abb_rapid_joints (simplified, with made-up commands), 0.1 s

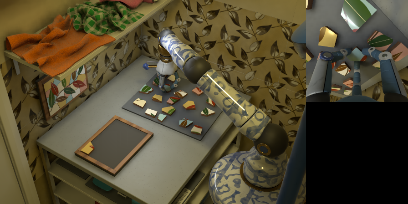R joints 3 62 -47 58 42 75 40, 613 -249 26, 0 0 -100, 12 -99 0, 32, tips 0 -25 146, 20 11 146, -21 12 146. Torso joints 440. Base. Camera -162 1028 1206, 42 -63 -65, -84 -55 -1
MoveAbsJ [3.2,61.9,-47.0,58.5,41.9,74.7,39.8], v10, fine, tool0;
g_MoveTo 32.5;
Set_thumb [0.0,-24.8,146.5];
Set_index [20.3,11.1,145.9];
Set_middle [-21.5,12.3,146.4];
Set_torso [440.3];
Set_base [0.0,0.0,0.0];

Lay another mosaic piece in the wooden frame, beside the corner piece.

MoveAbsJ [3.2,61.2,-47.2,58.0,41.4,75.7,40.2], v50, fine, tool0;
g_MoveTo 17.5;
Set_thumb [0.0,-20.9,145.1];
Set_index [15.9,9.0,144.1];
Set_middle [-15.7,9.2,144.4];
Set_base [0.2,-0.1,0.0];
